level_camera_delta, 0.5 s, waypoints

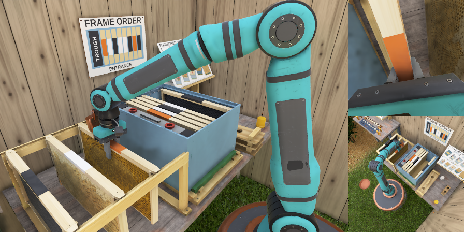R -236 490 689, -3 100 -3, -66 -4 -75, 27. Base. Camera 716, -1 44 90, 100 1 0

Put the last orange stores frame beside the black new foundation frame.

R497493497487500512489 B500500500
